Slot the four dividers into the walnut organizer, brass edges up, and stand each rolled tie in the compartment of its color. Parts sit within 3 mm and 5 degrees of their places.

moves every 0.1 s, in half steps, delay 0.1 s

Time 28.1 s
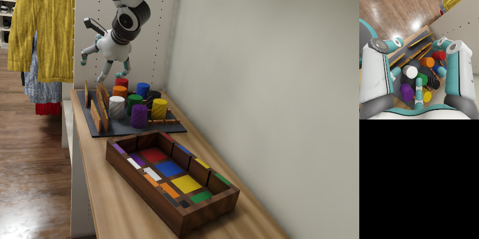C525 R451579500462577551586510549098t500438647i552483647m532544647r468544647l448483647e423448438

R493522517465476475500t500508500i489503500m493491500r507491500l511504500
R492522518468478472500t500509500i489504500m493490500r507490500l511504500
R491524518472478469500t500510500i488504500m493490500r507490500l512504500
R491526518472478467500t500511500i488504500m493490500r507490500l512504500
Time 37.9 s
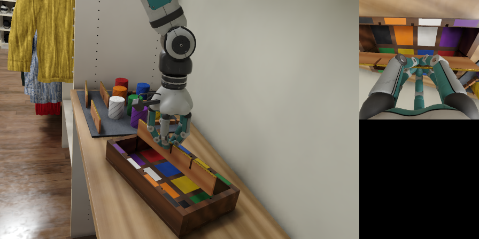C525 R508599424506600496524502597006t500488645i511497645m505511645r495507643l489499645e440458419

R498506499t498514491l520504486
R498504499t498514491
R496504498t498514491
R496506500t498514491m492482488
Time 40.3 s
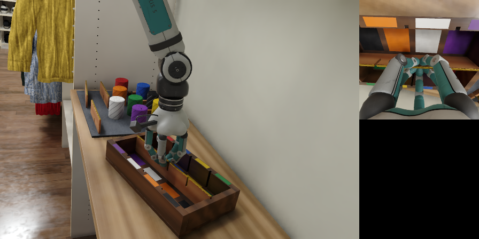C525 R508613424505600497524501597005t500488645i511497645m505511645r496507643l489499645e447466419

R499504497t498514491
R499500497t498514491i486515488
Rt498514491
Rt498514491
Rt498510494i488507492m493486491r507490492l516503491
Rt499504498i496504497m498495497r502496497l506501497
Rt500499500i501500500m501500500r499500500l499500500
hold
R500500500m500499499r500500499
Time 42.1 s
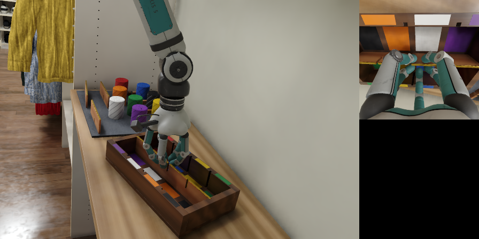C525 R509612425506600497526501596028t500475645i523494646m512519646r489516645l479494646e447466420

Ri499499501r498502501
Rt500502500m501500500l499499500
Ri498500500
R498498499
R498488499
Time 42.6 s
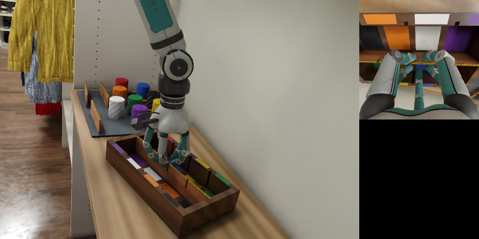C525 R509611425506600497526501596031t500476646i523492647m514519646r486519646l477493646e447466420

R496476500
R485474511500498500500
R470476525499496502500t500498500i502499500m502502500r498502500l498499500
R449482546501492503500t500496500i504499500m503504500r497504500l496498500
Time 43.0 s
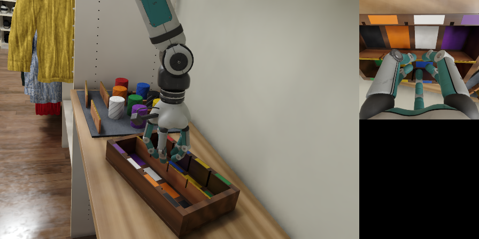C525 R508608426506600497526501597031t500476646i523492647m514519646r486519646l477493646e444463420

R429488562501490503500
R416492572501486503500
R412494578501484503500
R409496579501482503500
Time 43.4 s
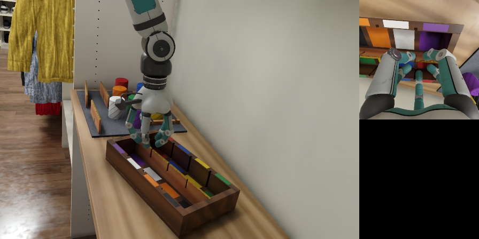C525 R494605438504600498518501598039t500473646i526492647m516522646r484522646l474491646e438457427

R410498577501482503500
R410500577502482505500
R412500576502482505500
R412500576503482503500
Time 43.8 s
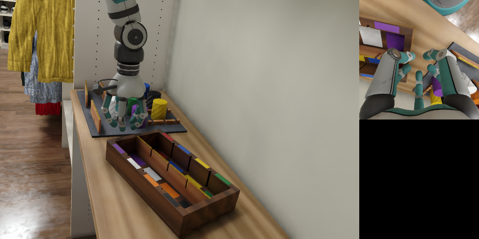C525 R472605458502600499503501600040t500472646i527491647m517523647r483523646l474491646e428452439

R414500573503484503500
R427502561503488503500
R444502546501492503500
R464502529
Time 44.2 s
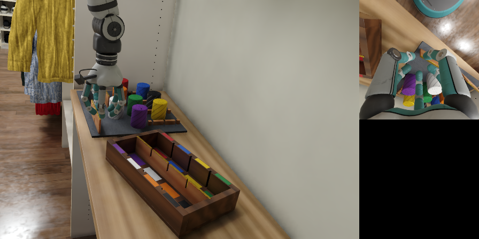C525 R455606473501600500492500600040t500472646i527491647m517523647r483523646l474491646e421450448

R481502516502498501500
R491502507
hold
hold
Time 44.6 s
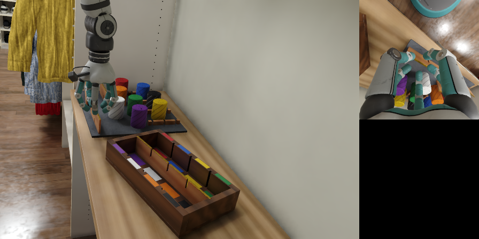C525 R452606477500600500491500600040t500472646i527491647m517523647r483523646l474491646e420451449

hold
R499504497
R499512497
R500522496
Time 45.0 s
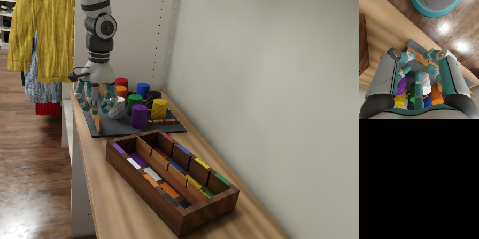C525 R452607477500600500491500600040t500472646i527491647m517523647r483523646l474491646e420452450

R500528496
R499524497
R499516497t500501500i498500500m499499500r501499500
R499506497500502500500t500505500i495502500m497496500r503496500l504502500
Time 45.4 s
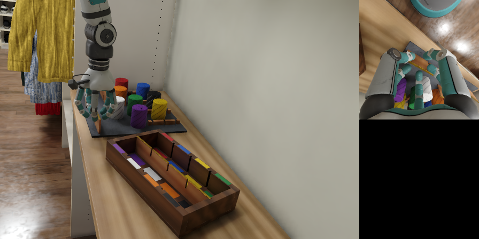C525 R452613477500600500491500600040t500472646i527491647m517523647r483523646l474491646e423455453

R499500497500504500500t500508500i492503500m495493500r505494500l507503500
R500498500500504500500t500510500i490503500m494491500r506492500l510503500
R502498501500506500500t500511500i489503500m493490500r507491500l511503500
R504498500500508500500i494502500m494491500r507491500l511503500
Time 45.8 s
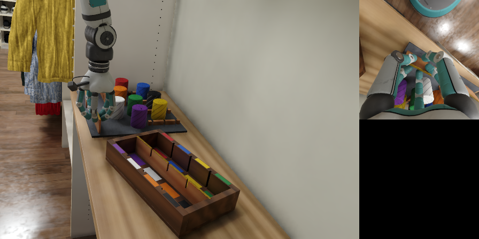C525 R452613477500600500494500600023t500481647i518494647m512516647r488516647l481494647e424456453

R504498500500508500500t500505500i494502500m496495500r503495500l505502500
R501498498500506500500t500502499i496501498m497497498r502496498l504501498
R499500497t500508495i489504493m492492492r507491492l511503492
Rt500513492i483506488m488486487r512485487l519505487
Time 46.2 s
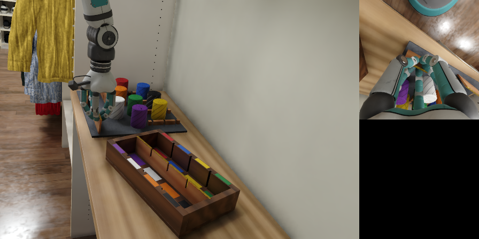C525 R453613477500600500499500600013t500486647i512496647m509510648r491512648l484496648e424456453

Rt500514491i482506487m487485486r513484486l520505486
Ri484506489m488486488
Rl518503489
hold
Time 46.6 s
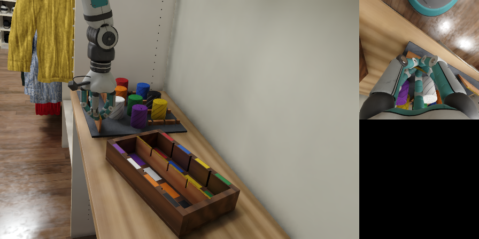C525 R453613477500600500499500600006t500489645i508496644m507507644r492509645l487499645e424456453

hold
R499484497
R500468496
R504452491502504501500
R512442481502510501500
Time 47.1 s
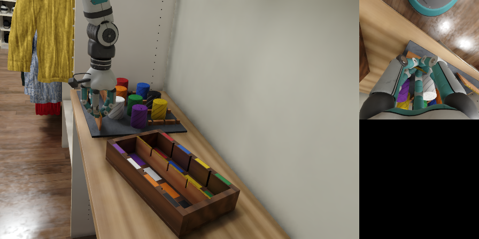C525 R453609477500600500499500600006t500489645i508497644m507507644r492509645l487499645e421452450

R533444455500520500500
R552454431500528500500
R566466413500536500500
R574478405500544500500
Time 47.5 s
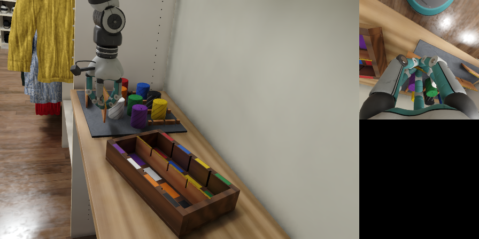C525 R462598466500600501516499599006t500489645i508497644m507507644r492509645l487499645e421446438

R575488401498548499500
R575492401498550499500
R575496401498552499500
R576498399498554499500
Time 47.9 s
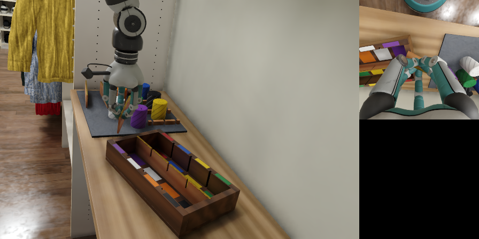C525 R476596448499600501546500589006t500489645i508497644m507507644r492509645l487499645e426447429

R576500399498554499500
R578500400500552500500
R577500402500550500500
R574500403498546499500
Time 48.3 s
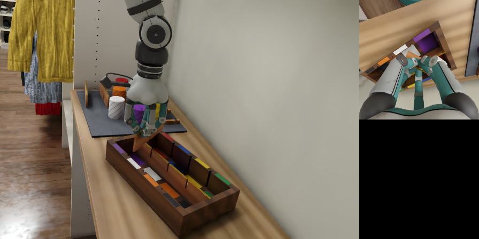C525 R495596423499600501580500560006t500489645i508497644m507507644r492509645l487499645e436453416

R567500411498540499500
R559500420498532499500
R547502439498522499500
R533502457499514497500
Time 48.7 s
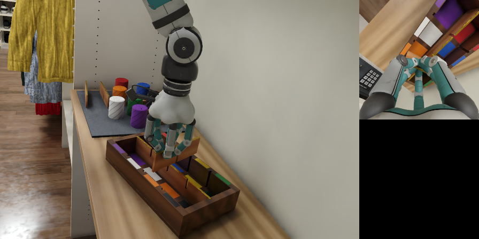C525 R510597405499600500594501535006t500489645i507497643m507507644r492509645l487499645e442459408

R520502472499508497500
R512500481500506500500
R507500488500504500500
R504502491
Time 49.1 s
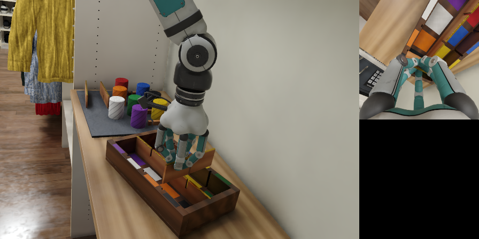C525 R514597399499600501596501529006t500489645i507497643m507507644r492509645l487499645e444462405

R502500496
Rt500511493
hold
hold
